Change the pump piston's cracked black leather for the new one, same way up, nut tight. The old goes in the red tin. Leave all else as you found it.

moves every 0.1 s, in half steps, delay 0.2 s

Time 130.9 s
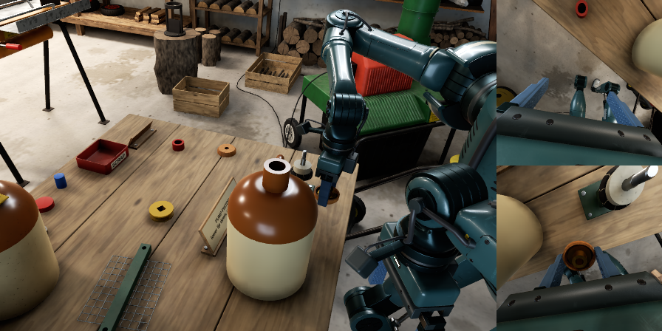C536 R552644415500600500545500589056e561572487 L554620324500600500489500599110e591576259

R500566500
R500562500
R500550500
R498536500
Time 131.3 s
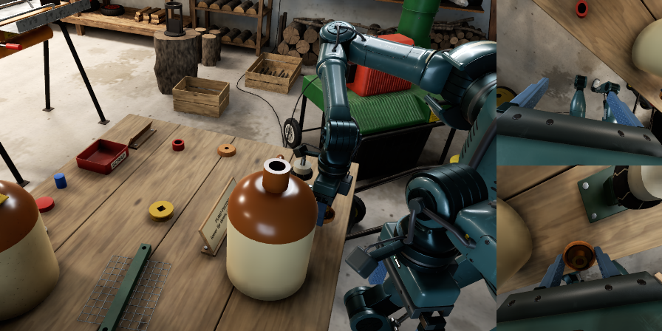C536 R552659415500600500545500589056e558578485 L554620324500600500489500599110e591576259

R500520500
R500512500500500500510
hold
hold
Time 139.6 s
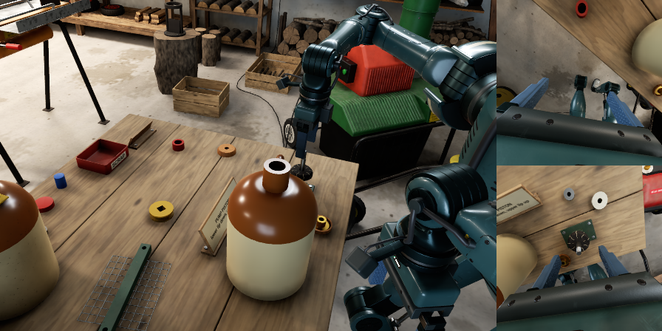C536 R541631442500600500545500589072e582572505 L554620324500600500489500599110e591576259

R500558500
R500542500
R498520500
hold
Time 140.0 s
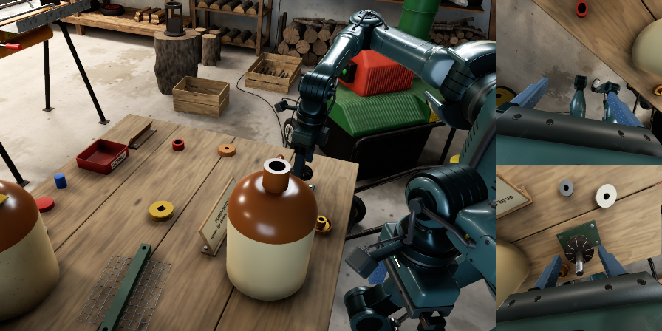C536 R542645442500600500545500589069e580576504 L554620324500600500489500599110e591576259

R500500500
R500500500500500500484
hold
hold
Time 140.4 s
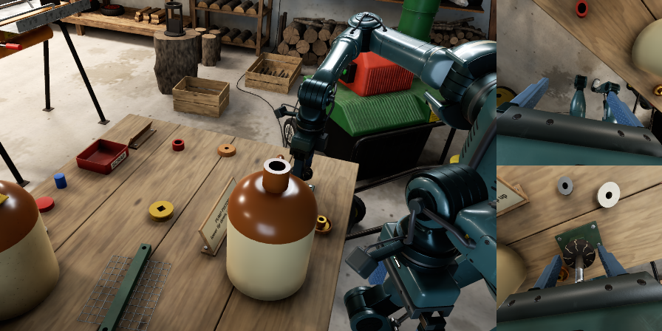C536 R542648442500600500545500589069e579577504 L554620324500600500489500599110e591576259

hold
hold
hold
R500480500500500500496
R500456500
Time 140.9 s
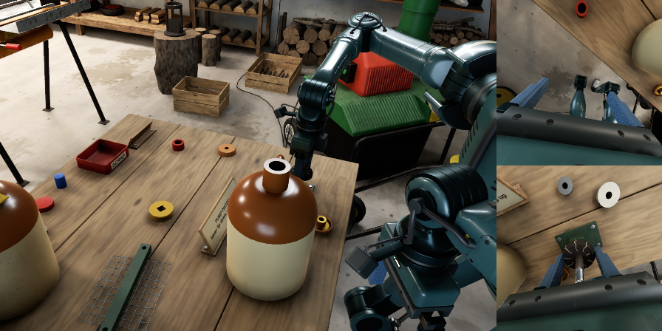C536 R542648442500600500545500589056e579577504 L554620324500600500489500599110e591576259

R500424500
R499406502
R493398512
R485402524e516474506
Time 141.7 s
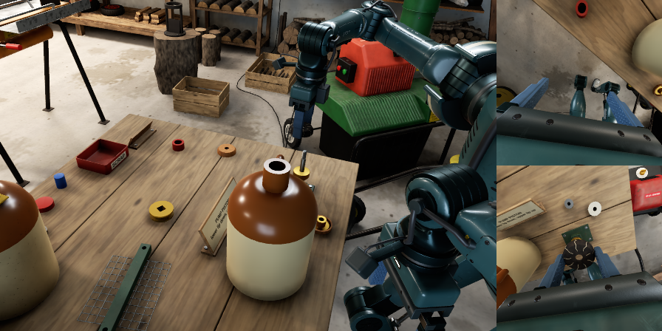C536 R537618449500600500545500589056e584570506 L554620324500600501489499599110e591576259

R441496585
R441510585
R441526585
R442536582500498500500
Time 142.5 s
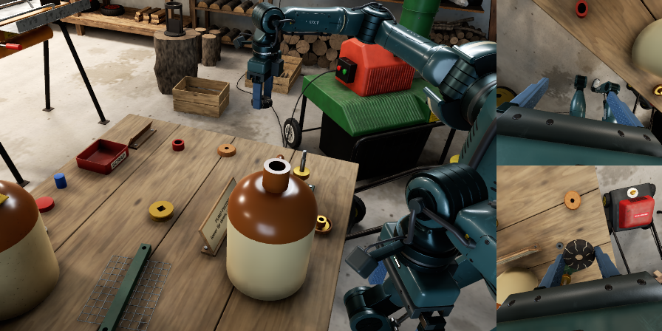C536 R514620482501600499544501590056e584572507 L554620324500600500489500599110e591576259

R483516523
hold
hold
hold
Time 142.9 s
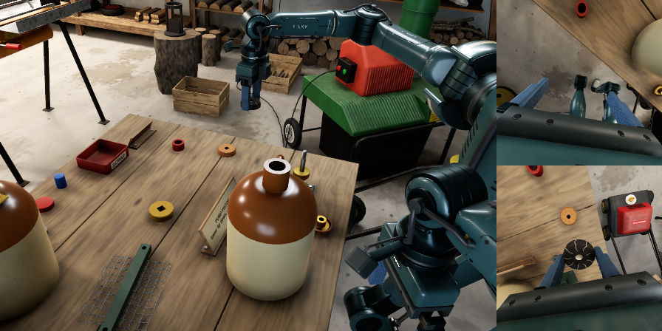C536 R508626490500600500543500590056e581572505 L554620324500600500489500599110e591576259

hold
B500500506
B500498518
B501497531
B502495544
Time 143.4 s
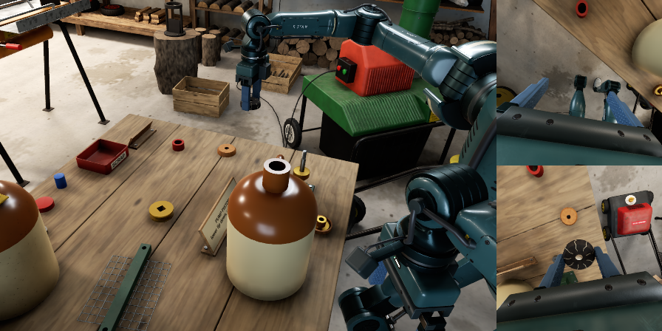C536 R508626489500600500543500590056e581572505 L554620324500600500489500599110e592576259

B503494555
B503493564
B504492571
B504492576
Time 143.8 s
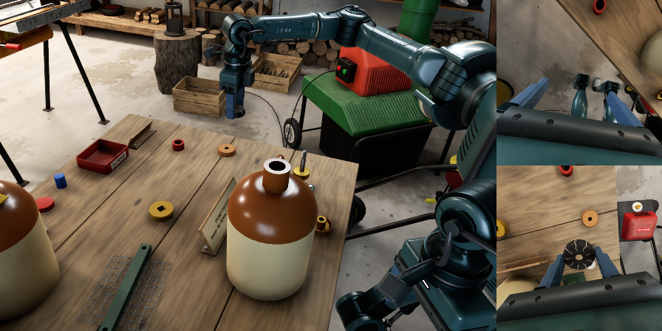C536 R495626475500600500532500595056e566572499 L561620316500600500477500597110e606576256

B504492579
B504492579
B504491579
B504492574
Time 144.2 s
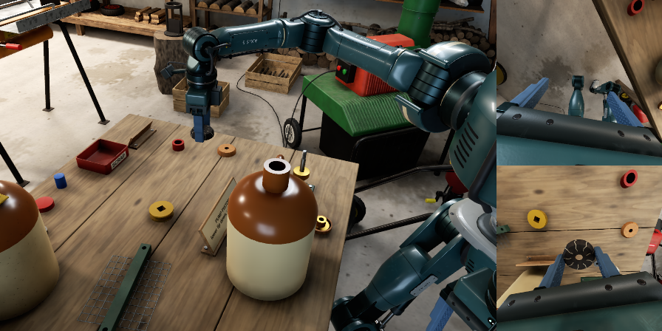C536 R477626445500600500511500599056e541572483 L575620304500600500457499590110e632576254

B504493569
B503494561
B503495551
B502496539
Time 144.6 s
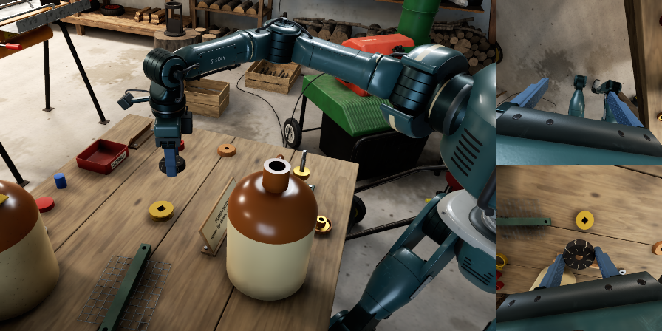C536 R465626411500600500489500599056e519572463 L592620295500600500438499579110e658576259

B501497527
B500498513
hold
hold
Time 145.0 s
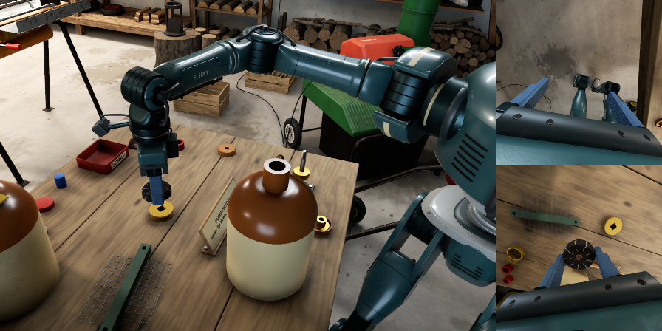C536 R462626392500600500477500597056e509572449 L602620291500600500429499571110e671576264

hold
hold
R483502515501504506500
R463506534503508512500
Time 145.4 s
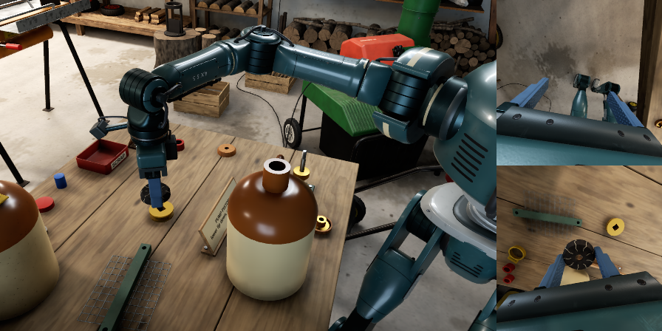C536 R462626391500600500477500597056e509572449 L602620291500600500429500570110e672576264

R438512557503516520500
R423514571504520526500
R413514580505522530500
R413512580507520529500
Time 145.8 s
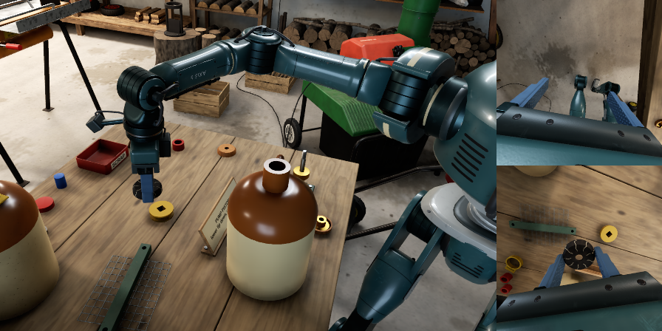C536 R455627397492600501482497598056e509573451 L602620291500600500429500570110e672576264

R413512580507520529500
R413512582508520531500
R420516582506520532500
R425518587504518532500
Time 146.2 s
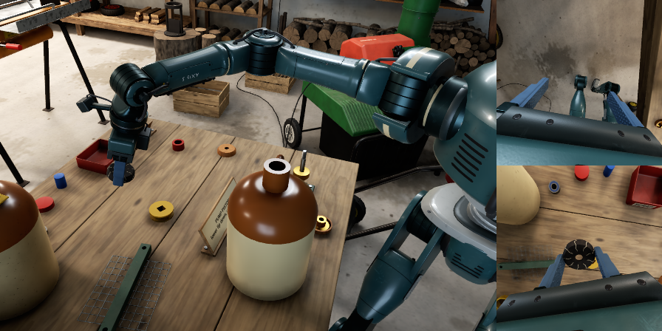C536 R436629413473596508499491600056e511575454 L602620291500600500429499570110e672576264

R434522591503516530500e508508516
R445524592501514531500e513508526
R452528598502512532500
R462534602500508533500
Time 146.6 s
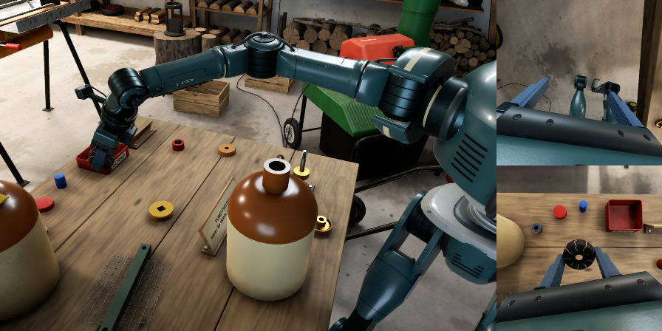C536 R421633431455588516514489598056e512578457 L602620291500600500429500570110e672576264

R468536603500506531500
R470534602500506531500
R470534602500508531500
R473532598501508529500
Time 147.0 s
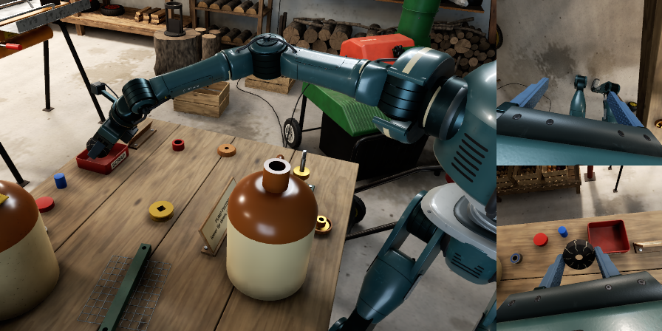C536 R412640452438576520523493597056e516581464 L602620291500600500429499570110e672576264

R477528582500506525500
R483518556500502518500
R490508527
R498502509
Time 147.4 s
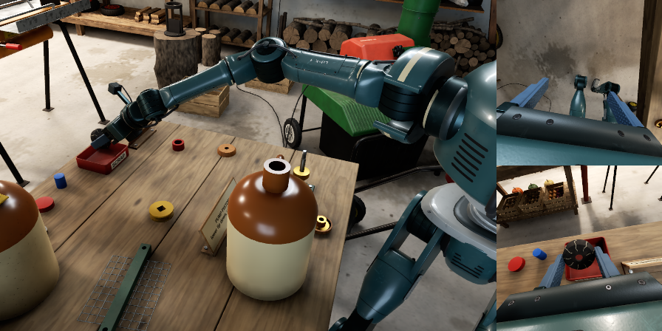C536 R407647472425562524529499596056e517584465 L602620291500600500429500570110e672576264

hold
hold
hold
hold
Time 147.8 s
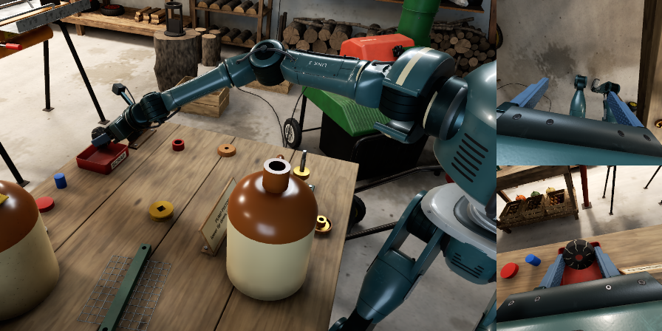C536 R406648475423559524529500596056e516585465 L602620291500600500429500570110e672576264

hold
R498502500
hold
hold
R500500500
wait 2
R500506498
R501514496
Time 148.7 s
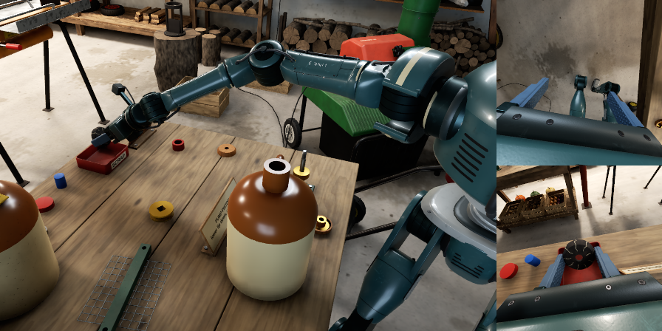C536 R405648475423559524529500596056e516585464 L602620291500600500429500570110e672576264

R500526492
R500536490
R500542494
R501540496
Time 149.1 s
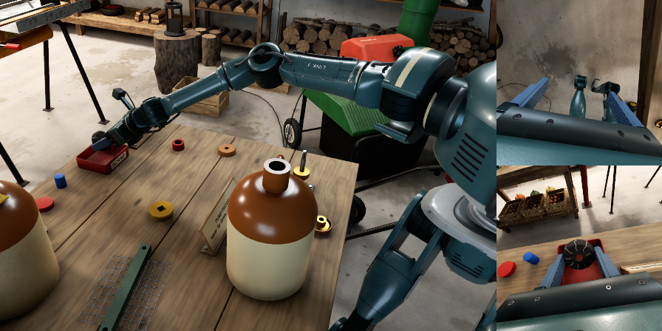C536 R405652474423559524529500596056e515586463 L602620291500600500429500570110e672576264

R502530500
R500522498498500500510
R500512500500502500507
R500504500500500500500
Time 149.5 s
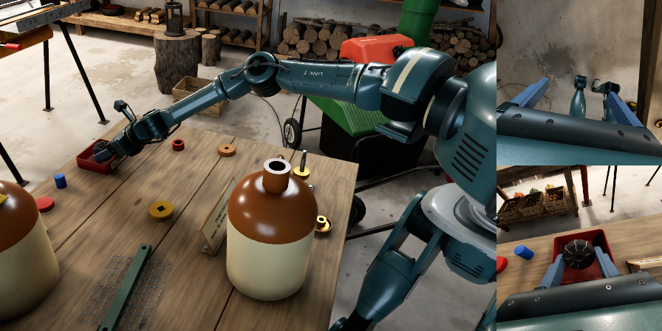C536 R406659474423559524530500596056e513590459 L602620291500600500429500570110e672576264

hold
hold
hold
hold
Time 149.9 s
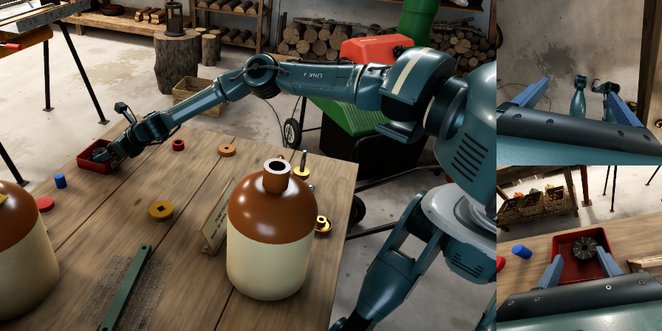C536 R406660474423559524530500596063e513591458 L602620291500600500429500570110e672576264

R500490500
R501478498500500500503
R505462486501500496500
R511454468501498489508
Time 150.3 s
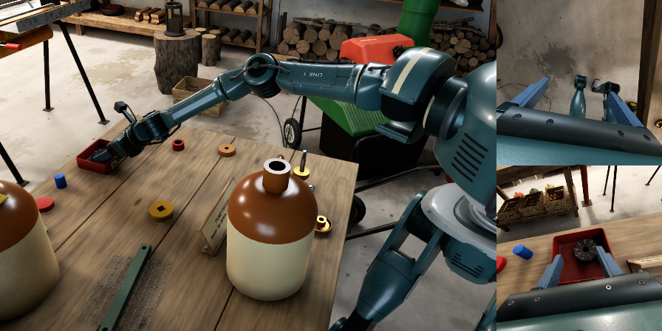C536 R406659474423559524530500596063e513590458 L602620291500600500429500570110e672576264

R523452443501496479500
R533456419501494471500
R539464402500492467500
R540474395500492467500e491480488
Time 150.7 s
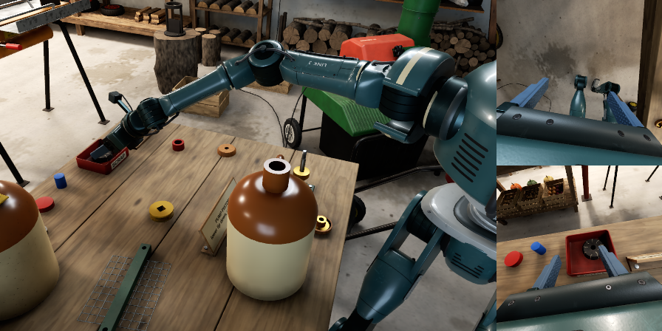C536 R409650465429566523527496596071e516585464 L602620291500600500429500570110e672576264

R541482393498492468500e483480475 Le500496502
R543488390498492468503
R545490390498492468500
R545492390496492468500
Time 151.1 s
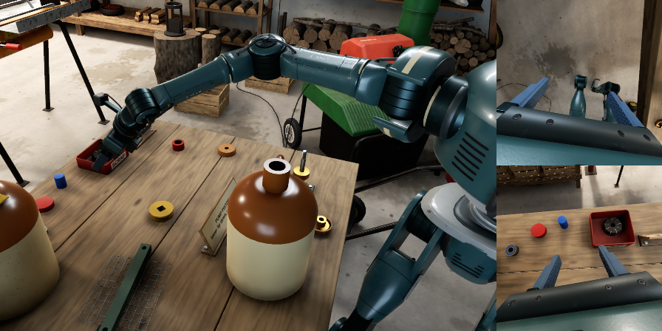C536 R418644444445581519520491598071e515580462 L602620291500600500429500570110e672575264

R545496392496492468500
R547498391496490468500
R551504390494490468500
R552510394493490471500
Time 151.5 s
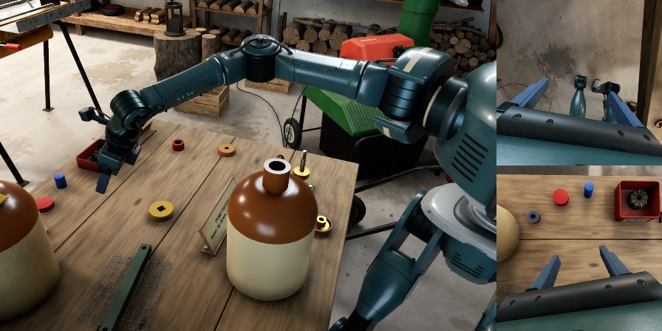C536 R427643421464592514512489599074e510578453 L602620291500600500429500570110e672575264

R552518396493490473500
R555524398491490473500e485498440
R557530399489492474500e487502441
R557532405490492476500e491514449
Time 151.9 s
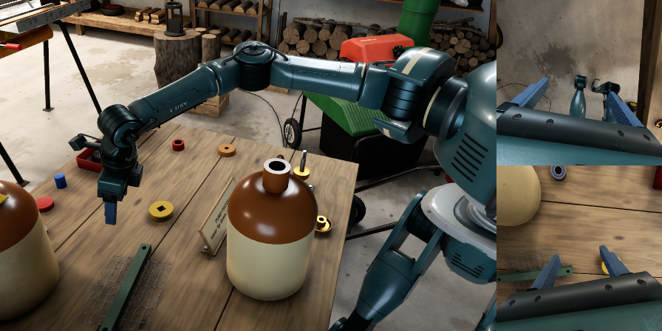C536 R438645399482598508502492600074e506578441 L602620291500600500429500570110e672575264

R547532424493492481500e493520456
R533524444495494487500e496512468
R517512471496496493500
hold
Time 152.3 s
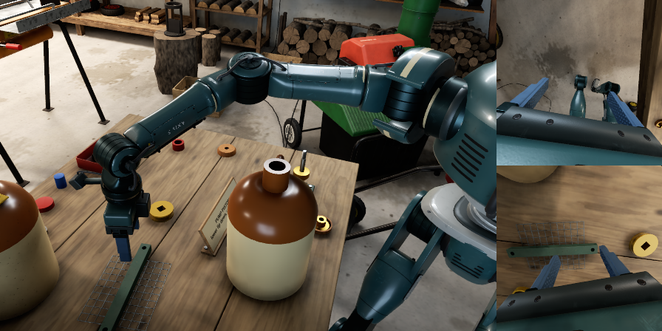C536 R449651381498600501496498600074e504580430 L602620291500600500429500570110e672575264

hold
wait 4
R500498500
hold
hold
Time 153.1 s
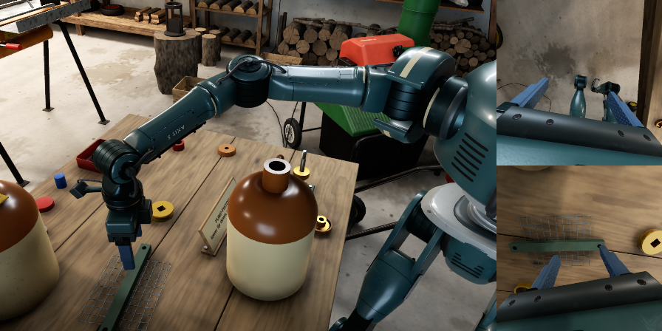C536 R450652379500600500494500600074e504581428 L602620291500600500429500570110e672575264

hold
B500500497
B499501489
B499502477
B498503464
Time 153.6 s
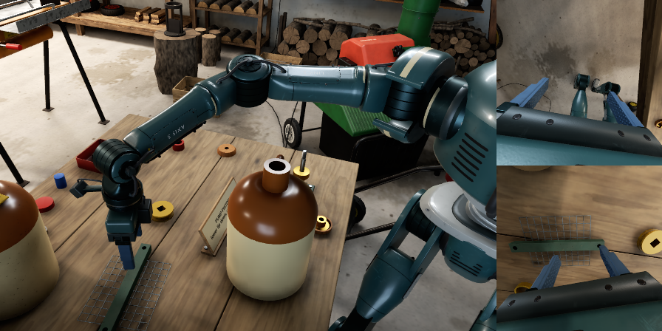C536 R450652379500600500495500600074e504581428 L602620291500600500429500570110e672575264

B498504452
B497505442
B497506434
B497506427
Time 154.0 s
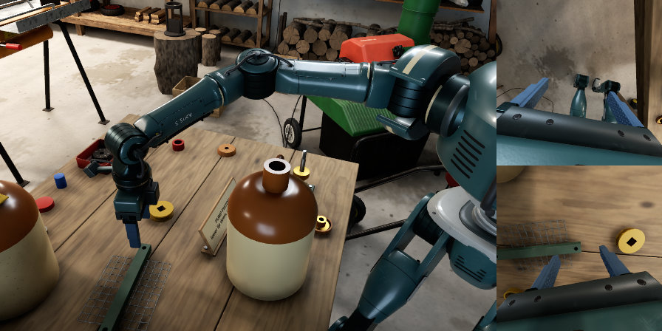C536 R451652396500600500504500600074e509581440 L594620294500600500436500577110e661575261

B496506422
B496506419
B496507420
B497507421
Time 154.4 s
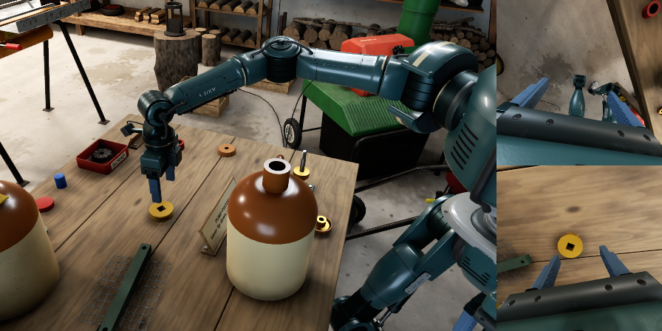C536 R458652432500600500524500597074e525581463 L578620303500600500453500588110e636575256

B497507425
B497506431
B497505438
B497504448
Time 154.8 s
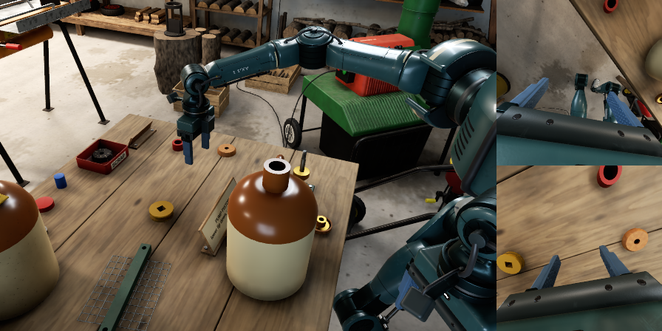C536 R475652468500600500546500589074e546581484 L562620316500600500474500597110e609575257

B498503458
B499502470
B499501483
hold
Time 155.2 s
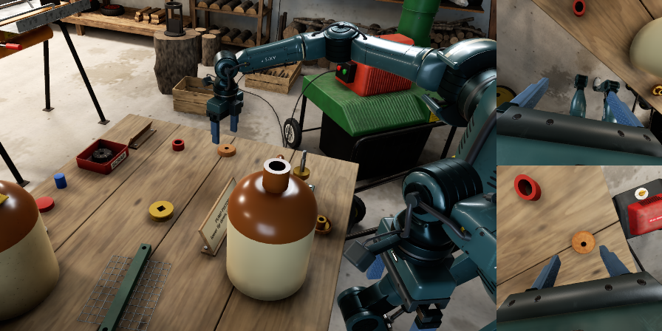C536 R492652492500600500559500581074e565581495 L553620327500600500490500599110e590575262

hold
hold
hold
hold
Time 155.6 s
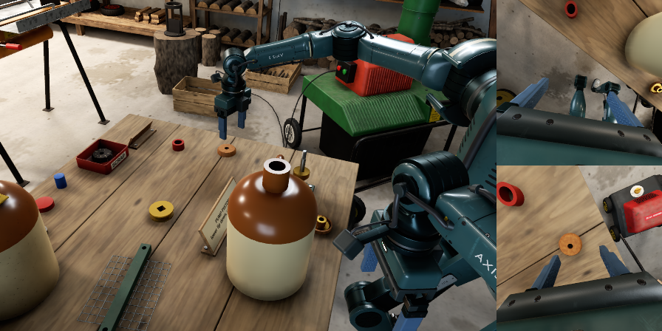C536 R495652496500600500562500579074e568581497 L552620330500600500493500600110e587575263

R497508497
R492518492
R484534485500498500500
R481542482500496500495
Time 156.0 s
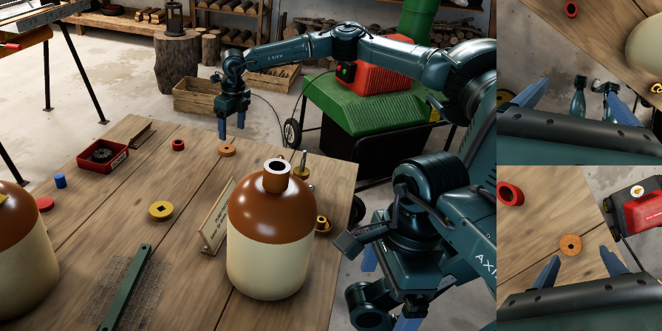C536 R495653495500600500562500579074e568581497 L552620330500600500493500600110e587575263

R486548485
R492546492500498500494
R497536497
R500524498
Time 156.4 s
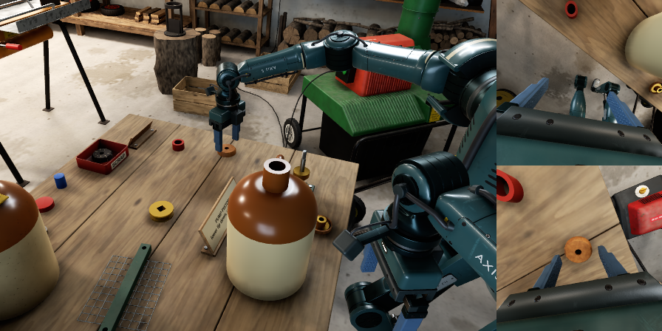C536 R492662492500600500560500580068e564585492 L552620330500600500493500600110e587575263

R500512500
hold
hold
R500500500500500500483
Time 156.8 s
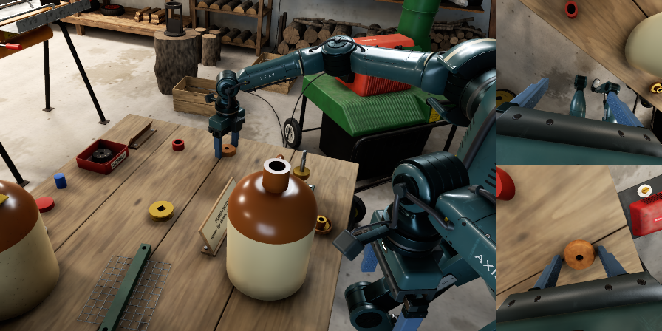C536 R491666492500600500560500580068e563588491 L552620330500600500493500600110e587575263

hold
hold
hold
hold
hold
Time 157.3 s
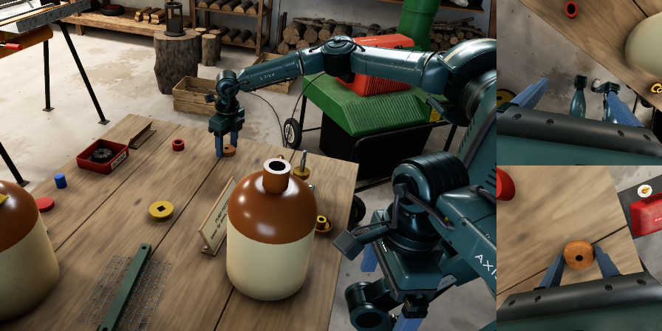C536 R491666492500600500560500580056e563588491 L552620330500600500493500600110e587575263

hold
hold
R500500498
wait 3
R500488500
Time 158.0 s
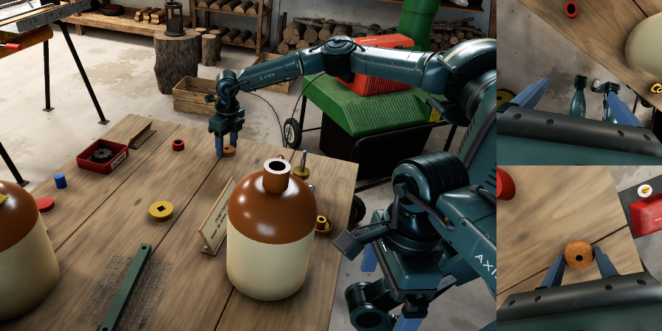C536 R491666492500600500560500580054e563588490 L552620330500600500493500600110e587575263

R500472500
R506452492
R516436482500498500500
R531424467500496500500
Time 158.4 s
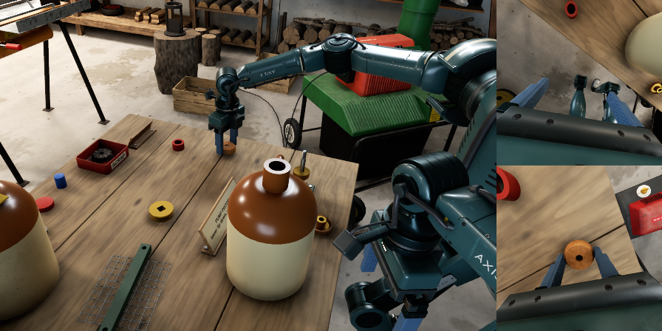C536 R492663492500600500560500580054e563587491 L552620330500600500493500600110e587575263

R544420452500494500500
R555426441500494500500
R564432433500492500500
R568442427500492498500e535472526
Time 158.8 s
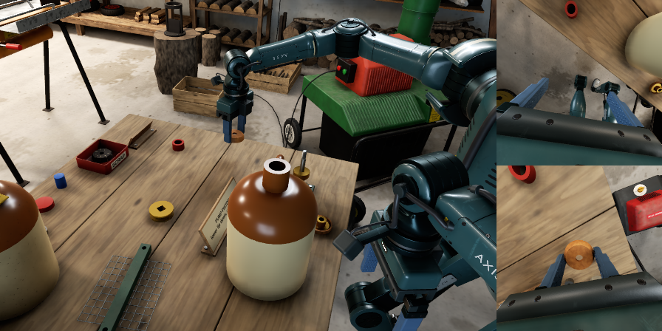C536 R499647484500600501557500582054e569579498 L552620330500600500493500600110e587575263

R569448423500492498500e530474519
R569456421500492498500e522480513
R573460420498492499500e517488510
R574466418498492499500e512490507
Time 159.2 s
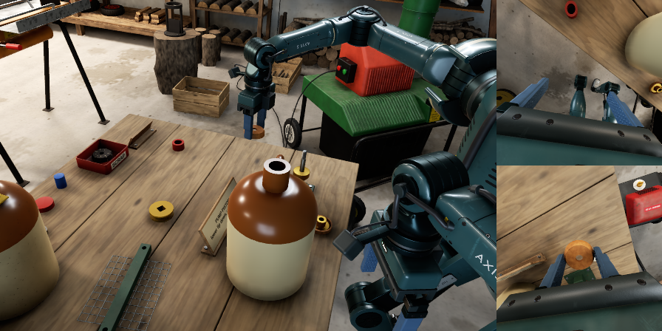C536 R513635469499600501553499585054e577573504 L552620330500600500493500600110e587575263

R572472418498492499500e504488501
R559480432500492498500e497490497
R541486451500494498500e495490495
R522492474
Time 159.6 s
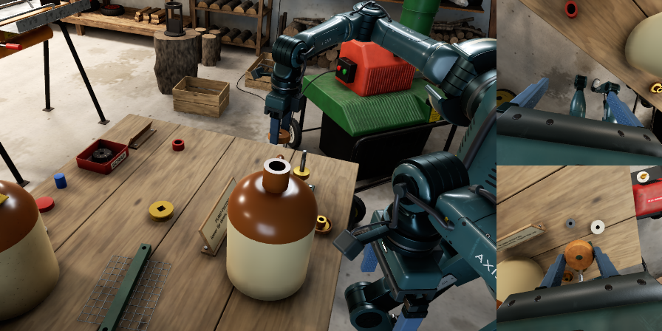C536 R528629452500600500547500588054e580570506 L552620330500600500493500600110e587575263

hold
hold
hold
hold
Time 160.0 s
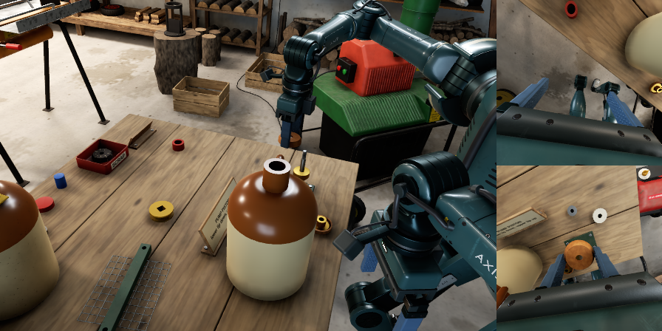C536 R532627448500600500546500589054e579569505 L552620330500600500493500600110e587575263

R511500493
R521500486
R536502479
R543502475
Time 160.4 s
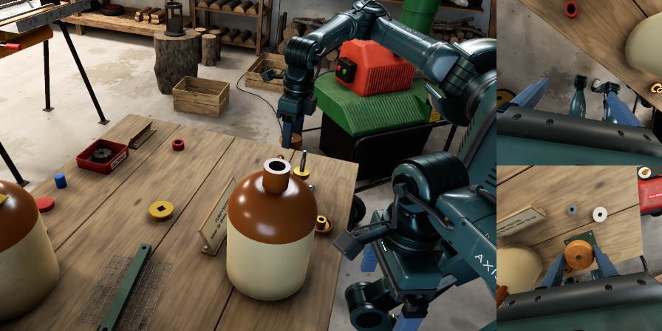C536 R533627447500600500546500589054e579569505 L552620330500600500493500600110e587575263

R536508479
R520512489
R507520496
R502524500
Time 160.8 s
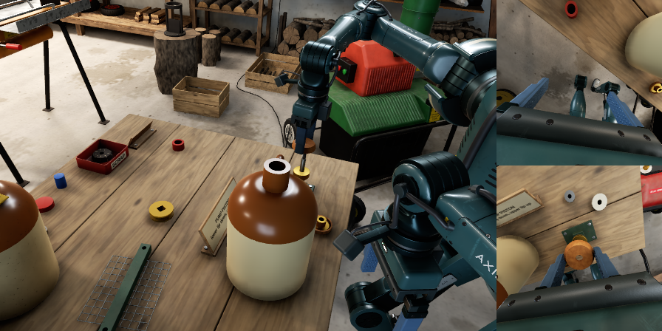C536 R541628442500600500546500589054e580569506 L552620330500600500493500600110e587575263

R500528500
R500528500
R500530500
R498528500
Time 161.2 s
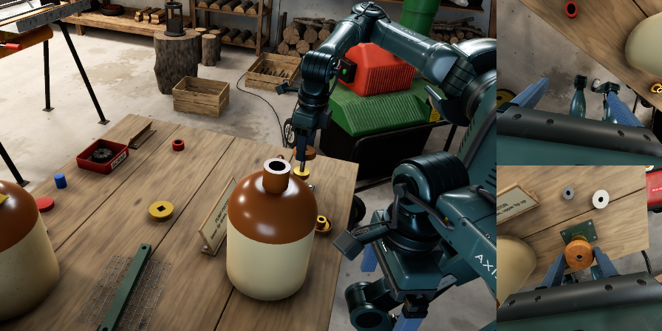C536 R541633442501600500546500589054e580571506 L552620330500600500493500600110e587575263

R500524500
R498516500500500502500
R500508500
hold
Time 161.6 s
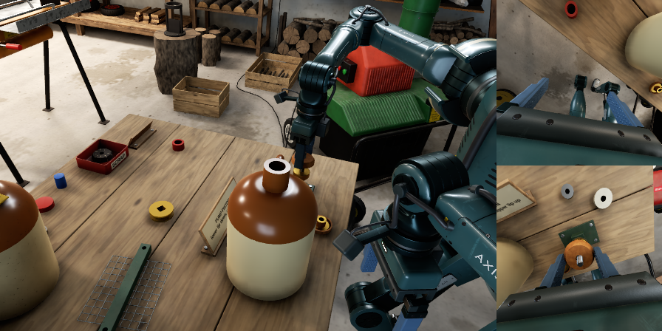C536 R541638442501600500546500589054e579573506 L552620330500600500493500600110e587575263

hold
R500508498
R500516498
R500528498
R498536500
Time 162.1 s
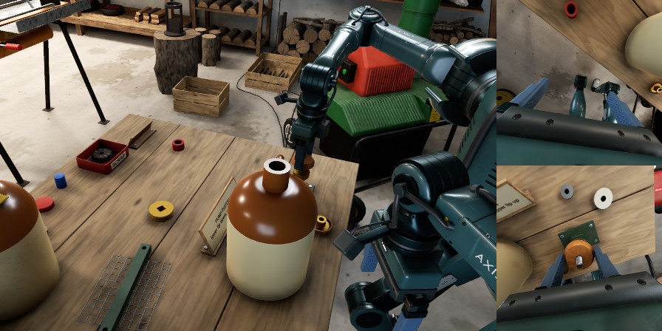C536 R541640442500600500546500589054e579573506 L552620330500600500493500600110e587575263

R498534500e495502497
R500524498500500500512e495500497
R500510498
R500504500
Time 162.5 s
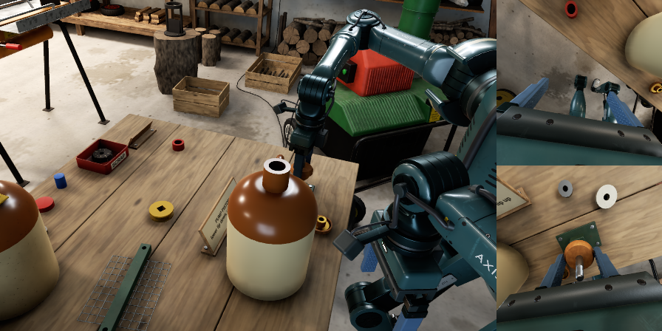C536 R541646442500600500546500589054e578575505 L552620330500600500493500600110e587575263

hold
hold
hold
R500478500
R500450502
